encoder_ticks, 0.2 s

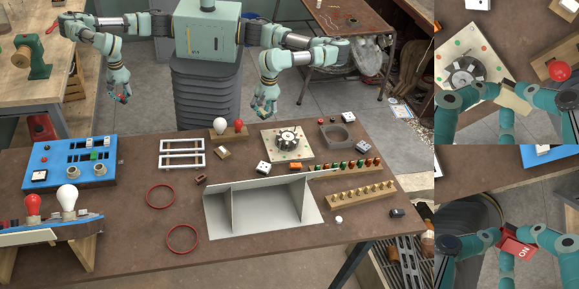R joints 111 61 -97 124 -114 114 -38, 391 -291 999, 0 0 -100, -45 -89 0, 20, tips 0 -15 146, 17 11 146, -16 9 146. L joints 107 62 -93 124 -116 117 -51, 388 289 999, 0 0 -100, 26 -97 0, 21, tips 0 19 146, 15 -9 146, -17 -10 146. Torso joints 322. Base. Camera 1422 268 1903, -67 -11 -73, -17 99 1
3305,2740,941,3455,754,3345,1614,20,0,-15,146,17,11,146,-16,9,146,3269,2750,987,3460,730,3381,1462,21,0,19,146,15,-9,146,-17,-10,146,322,0,0,2048

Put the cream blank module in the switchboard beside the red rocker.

3305,2734,941,3453,754,3347,1617,5,0,-10,144,2,6,139,0,4,139,3268,2754,986,3457,730,3379,1457,7,0,8,141,5,-2,141,-6,0,139,322,-5,-14,2008
